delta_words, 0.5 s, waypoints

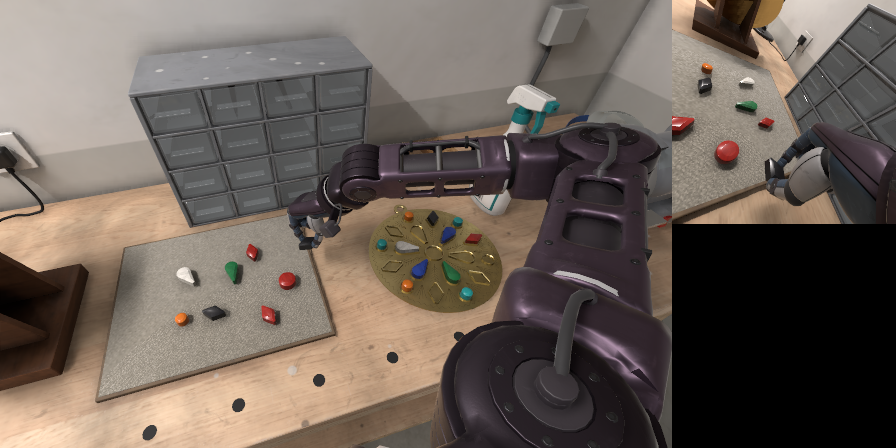R -51 455 398, 0 100 -2, -85 1 53, 8, tips 14 24 104, 14 52 105, 6 38 53, -9 36 47, -18 35 43. Base. Head -43 46. Camera 1407, 0 72 69, 100 0 0

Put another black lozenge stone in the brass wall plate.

R right 139 down 19 near 11 tipaway 1 cw 9 close 8t502514496i502486495m500500500r500500500l501499501 B500500500 E501500
